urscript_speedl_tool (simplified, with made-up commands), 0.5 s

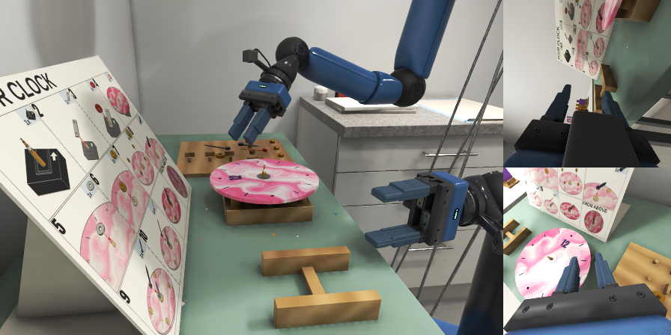R -16 197 700, -48 67 -56, -76 0 65, 31. L 182 237 431, -94 0 -33, 0 100 0, 60. Base. Camera 1157, 0 36 93, 100 -1 0

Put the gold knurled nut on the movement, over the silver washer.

right: speedl(in_tool([-0.102, 0.191, -0.031, -0.48, 0.14, 0.40]), a=5)
right: rq_move(172)
left: speedl(in_tool([0.000, 0.000, 0.000, 0.00, 0.00, 0.00]), a=5)
left: rq_move(93)
set_base([0.000, 0.000, 0.000])
